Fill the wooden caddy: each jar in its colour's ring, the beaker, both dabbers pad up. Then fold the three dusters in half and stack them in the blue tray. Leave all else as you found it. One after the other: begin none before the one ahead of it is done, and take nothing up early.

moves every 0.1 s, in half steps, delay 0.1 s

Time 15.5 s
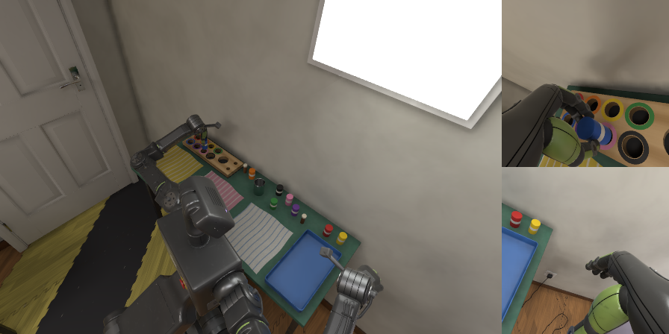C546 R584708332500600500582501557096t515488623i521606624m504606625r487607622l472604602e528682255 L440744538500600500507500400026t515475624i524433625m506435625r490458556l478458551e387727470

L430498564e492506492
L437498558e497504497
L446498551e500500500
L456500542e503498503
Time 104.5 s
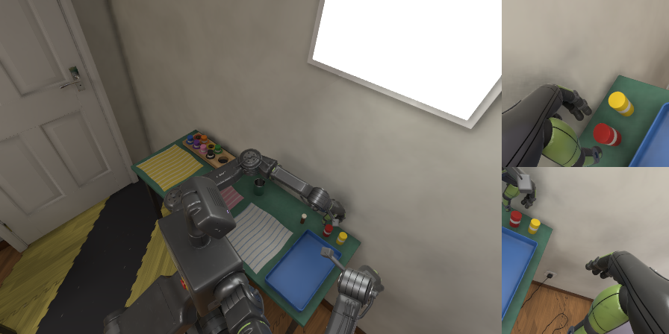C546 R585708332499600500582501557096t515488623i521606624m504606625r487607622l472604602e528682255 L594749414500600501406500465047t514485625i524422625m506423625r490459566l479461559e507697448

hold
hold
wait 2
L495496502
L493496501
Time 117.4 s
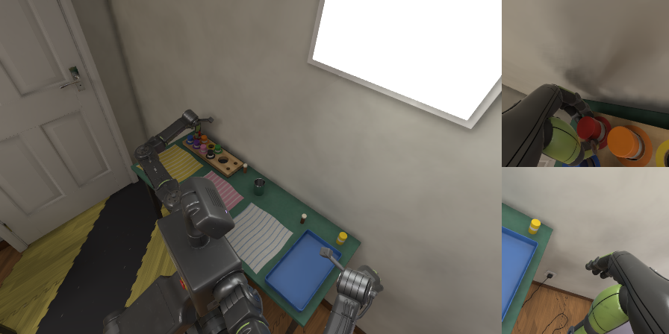C546 R584708332500600500582501557096t515488623i521606624m504606625r487607622l472604602e528683256 L432757563497600502506502400025t515474624i524433625m505435625r490457556l478459551e392719475

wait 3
Lt501491498i499506499m501503499
Lt500499500i500501500m500501500
Lt500502500i500498500m500498500
Lt500504500i500496500m499496500
Lt500509500i500491500m500489500r500501502l500501501
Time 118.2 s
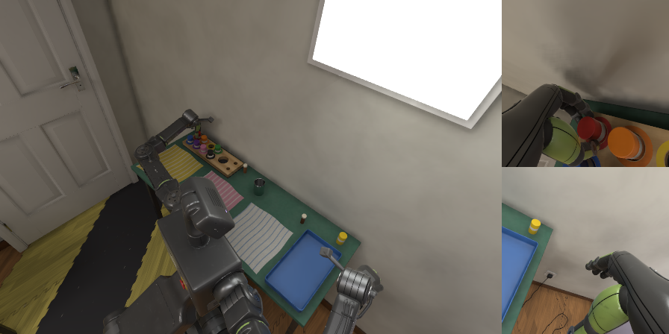C546 R584708332500600500582501557096t515488623i521606624m504606625r487607622l472604602e528683256 L432757563497600502506502400029t515476625i525431625m505433626r490457556l478459551e392719475

Lt500509500i499490500m500488500r500502504l500501503
Lt500506500i499495500m501492500r500502507
Ll501501505
Lm501500500
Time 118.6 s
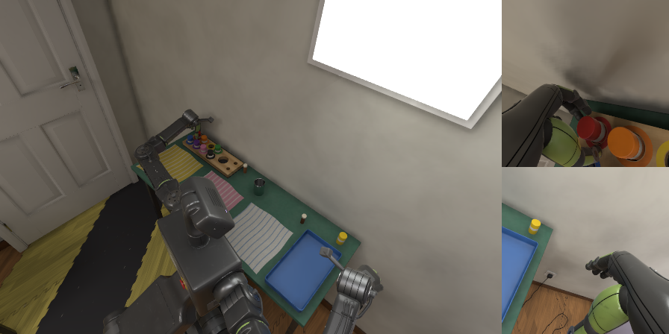C546 R584708332500600500582501557096t515488623i521606624m504606625r487607622l472604602e528683256 L432757563497600502506502400047t515484625i524422625m506422626r490459561l478460554e392719475

Lr500500502l500500503
Lr500500502l500500502
Lr500500502
Lr500500502l500500502
hold
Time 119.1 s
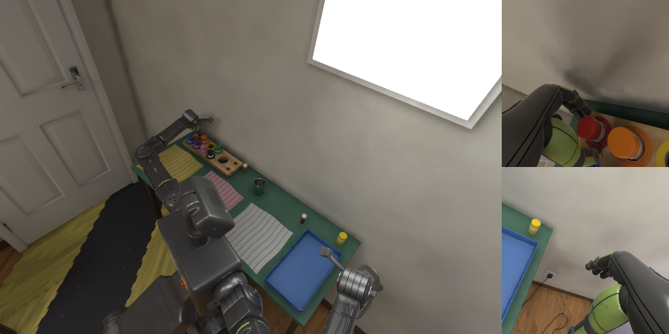C546 R584708332500600500582501557096t515488623i521606624m504606625r487607622l472604602e528683256 L432757563497600502506502400047t515485625i524422625m506422626r490459566l478460559e392719475

hold
L501486498l501501501
L501472498l501501500
L503458499
L504452500
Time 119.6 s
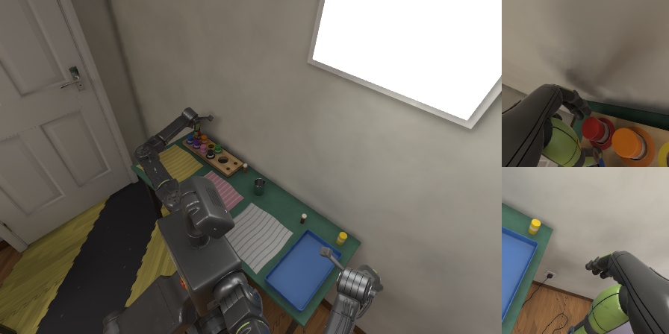C546 R584708332500600500582501557096t515488623i521606624m504606625r487607622l472604602e528683256 L432752563497600502506502400047t515485625i524422625m506422626r490459566l479461560e392719476

L508444497
L514442488
L530458469
L550478449498498499500
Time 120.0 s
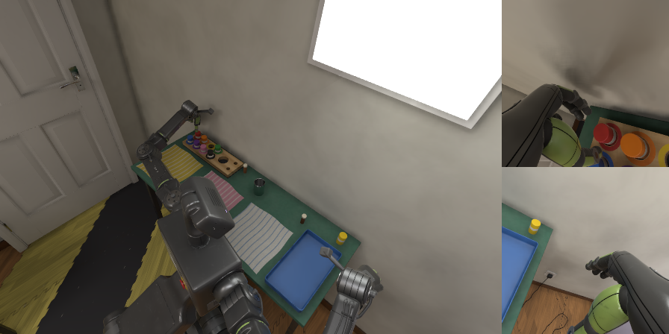C546 R584708332500600500582501557096t515488623i521606624m504606625r487607622l472604602e528683256 L435741560497600502506502400047t515485625i524422625m506422626r490459566l479461559e394718477

L563492438
L568498431498500499500
L571500430499500497500
L572500428497500497500
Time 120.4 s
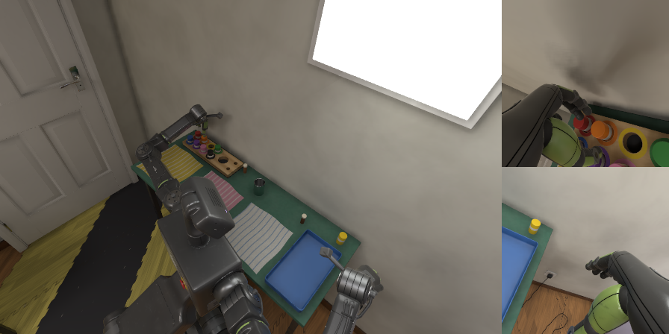C546 R584708332500600500582501557096t515488623i521606624m504606625r487607622l472604602e528683256 L449740545498600502507502400047t515485625i524422625m506422626r490459566l479461559e394718477

L572500428
L573498431498502499500
L572498433498508499500
L574500432499512497500
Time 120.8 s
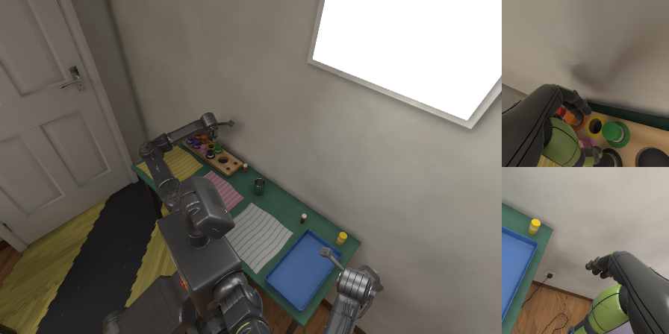C546 R584708332500600500582501557096t515488623i521606624m504606625r487607622l472604602e528683256 L465740530499600501504501400047t515485625i524422625m506422626r490459566l479461559e398717479

L574500432501514498500
L574500433500514500500
L574498433500514500500e540484519
L574498433501516498500e547480518
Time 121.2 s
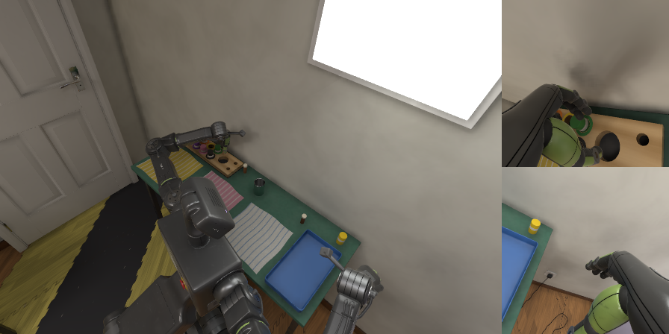C546 R584708332500600500582501557096t515488623i521606624m504606625r487607622l472604602e528683255 L483740513501600502492502400047t515485625i524422625m506422626r490459566l479461559e405715483

L574498433501516498500
L571500434500514500500
L572500433500514500500
L572500433501514498500
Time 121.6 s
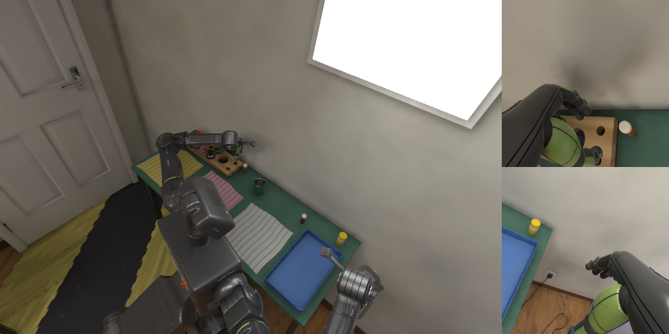C546 R584708332500600500582501557096t515488623i521606624m504606625r487607622l472604602e528683256 L496740500501600503483503402047t515485625i524422625m506422626r490459566l479461559e418711488

L574498433501516498500
L572498433500516500500
L572500433500514500500e580476506
L572500433501514498500
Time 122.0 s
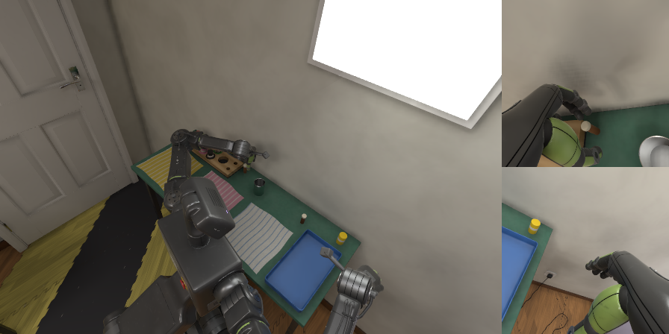C546 R584708332499600500582501557096t515488623i521606624m504606625r487607622l472604602e528683256 L512741485502600503472504404047t515485625i524422625m506422626r490459566l479461559e435707490

L573498435501516498500
L573498435501518498500
L573500435503518499500
L575500436503520499500
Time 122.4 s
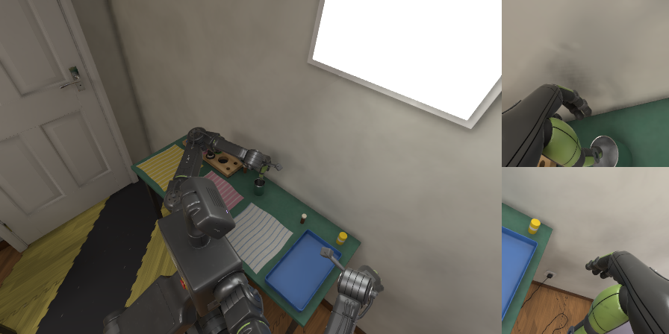C546 R585708332499600500582501557096t515488623i521606624m504606625r487607622l472604602e528683256 L528740471503600505460506409047t515485625i524422625m506422626r490459566l479461559e453703488

L574500438502522501500
L574498438502524501500
L574498438502524501500
L574498438501522498500
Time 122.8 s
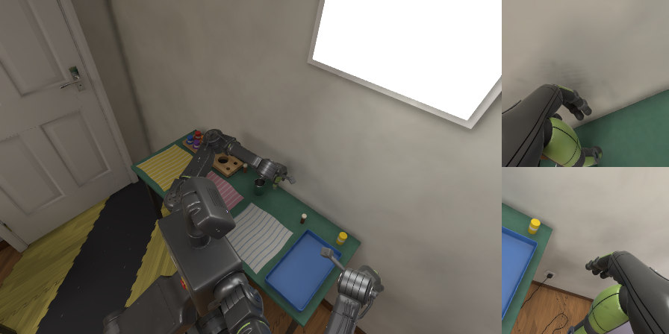C546 R585708332499600500582501557096t515488623i521606624m504606625r487607622l472604602e528683256 L545740457503600506445506417047t515485625i524422625m506422626r490459566l479461559e471702483

L571500439501522498500
L571500439503522499500
L574498438503524499500
L574498438503524499500
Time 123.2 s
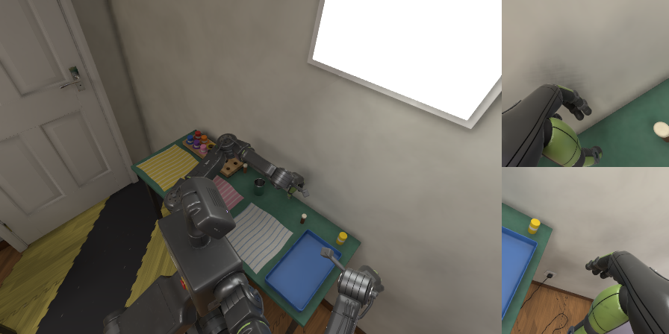C546 R585708332499600500582501557096t515488623i521606624m504606625r487607622l472604602e528683256 L562741443504600507431508428047t515485625i524422625m506422626r490459566l479461559e486701474

L572498437501522498500
L571498439500522500500
L571498439502522501500
L572498437503522499500
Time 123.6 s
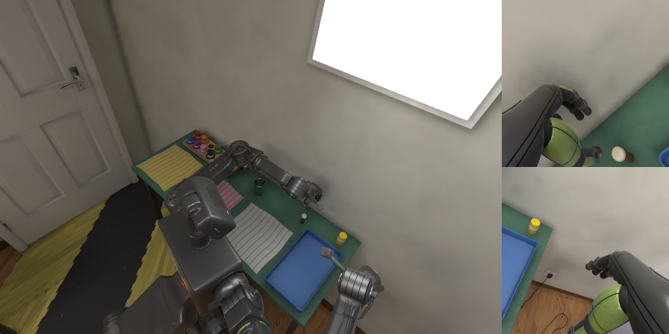C546 R585708332499600500582501557096t515488623i521606624m504606625r487607622l472604602e528683256 L578741429504600507420508440047t515485625i524422625m506422626r490459566l479461559e498700462

L572498437501522498500
L574498438501524498500
L573498440501524498500
L571500439503522499500
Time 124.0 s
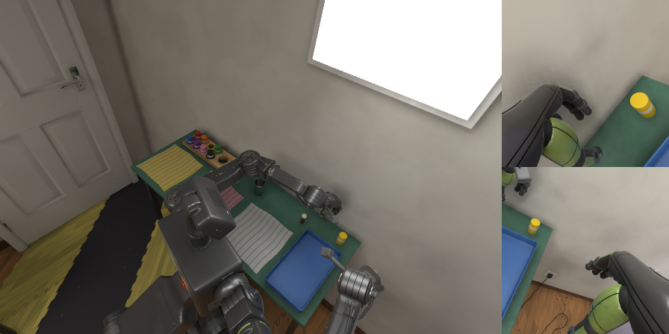C546 R585708332499600500582501557096t515488623i521606624m504606625r487607622l472604602e528682256 L595741415505600508411508455047t515485625i524422625m506422626r490459566l479461559e508701447

L565504443503520499500
L558512451501518498500
L537532470499512497500
L516550487
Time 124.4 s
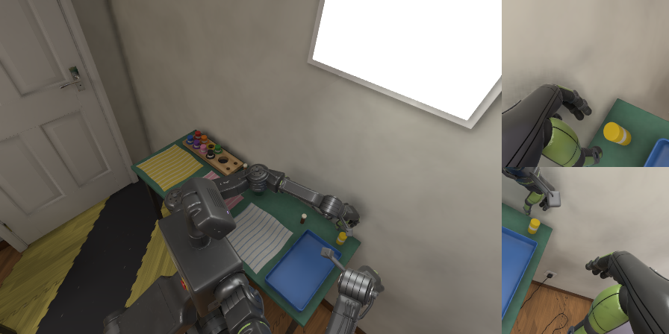C546 R585708331499600500582501557096t515488623i521606624m504606625r487607622l472604602e528682256 L607746404506600508406508468047t515485625i524422625m506422626r490459566l479461559e515705433

L504554500501502498500
L499548502
L498538504
L498530504
